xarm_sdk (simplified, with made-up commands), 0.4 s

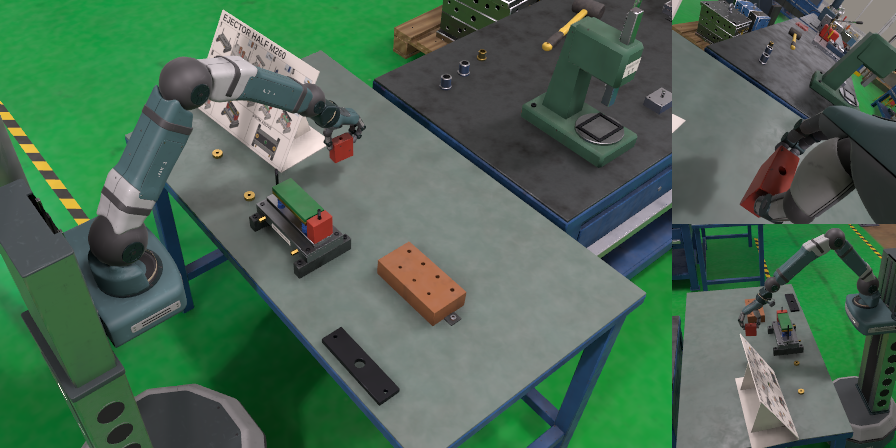R 687 83 178, 2 14 -99, 100 -8 1, 50, tips 15 15 124, 24 80 125, 7 80 125. Base. Camera -210 -1077 1411, 42 55 -72, 79 -61 -1
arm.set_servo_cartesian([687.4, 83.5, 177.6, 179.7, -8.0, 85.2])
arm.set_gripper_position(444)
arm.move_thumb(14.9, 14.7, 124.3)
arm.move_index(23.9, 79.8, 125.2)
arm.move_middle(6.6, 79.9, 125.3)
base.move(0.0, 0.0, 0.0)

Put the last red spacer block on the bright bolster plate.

arm.set_servo_cartesian([605.7, 95.9, 215.3, 180.2, -7.9, 87.4])
arm.set_gripper_position(316)
arm.move_thumb(17.1, 41.1, 118.6)
arm.move_index(22.8, 67.1, 123.6)
arm.move_middle(6.2, 66.1, 121.8)
base.move(-0.2, 0.0, 0.0)
